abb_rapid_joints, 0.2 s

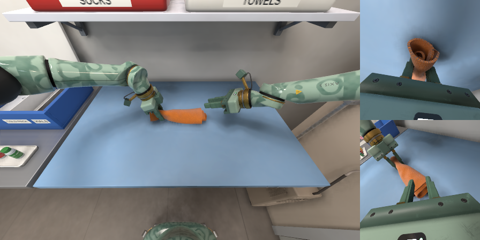R joints 131 45 -141 109 -140 -11 -113, 582 -123 890, 41 76 -51, 84 -53 -12, 30. L joints 113 27 -115 86 -84 64 -58, 578 83 820, 0 -34 -94, 100 0 0, 28. Torso joints 203. Base. Head 0 50. Camera 206 0 1231, 64 0 -77, 0 -100 0
T_ROB_R: MoveAbsJ [130.8,45.3,-141.5,108.9,-139.6,-10.6,-113.3], vmax, fine, tool0;
T_ROB_R: g_MoveTo 29.8;
T_ROB_L: MoveAbsJ [113.1,27.5,-114.5,86.1,-84.1,63.6,-58.5], vmax, fine, tool0;
T_ROB_L: g_MoveTo 27.6;
Set_torso [202.8];
Set_base [0.0,0.0,0.0];
Set_head [0.0,50.0];

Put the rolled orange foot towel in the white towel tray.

T_ROB_R: MoveAbsJ [128.3,47.0,-135.1,112.0,-131.0,1.9,-106.4], vmax, fine, tool0;
T_ROB_R: g_MoveTo 33.3;
T_ROB_L: MoveAbsJ [113.0,27.4,-114.5,86.0,-84.0,63.6,-58.5], vmax, fine, tool0;
T_ROB_L: g_MoveTo 25.9;
